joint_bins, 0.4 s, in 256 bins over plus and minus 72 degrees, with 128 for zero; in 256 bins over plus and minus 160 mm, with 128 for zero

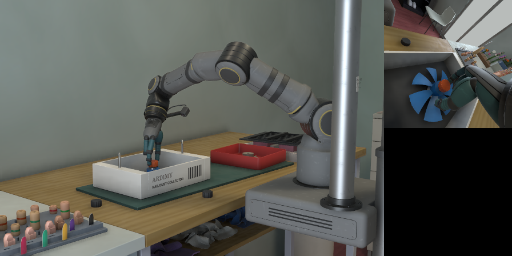R joints 134 -53 124 79 74 94 -130, 479 184 73, 0 0 -100, -38 93 0, 29, tips 13 12 104, 12 70 105, 6 37 62. Torso joints 456. Base. Camera -517 1225 385, 63 -76 -15, -77 -63 -1

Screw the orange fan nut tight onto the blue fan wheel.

128 128 128 128 128 128 128 43 128 128 128 128 127 128 128 128 128 128 128 128 128
